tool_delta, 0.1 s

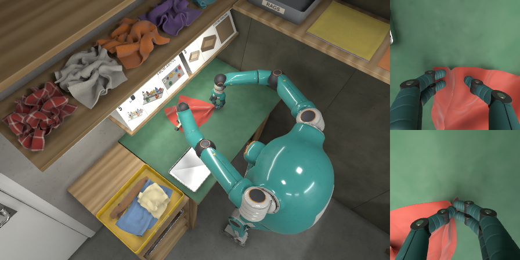R 156 1392 1006, 0 100 0, 86 0 -52, 0, tips 0 -6 143, 12 5 145, -12 6 145. L -34 1403 840, 5 99 9, -78 -1 63, 33, tips 0 26 145, 12 -25 146, -12 -25 147. Base. Camera 1422, 1 86 51, 100 -1 0

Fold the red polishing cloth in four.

R500500500t500510495i500492496m500492496 L500500503500500500501t500500500i500500501m500500500 B500500500
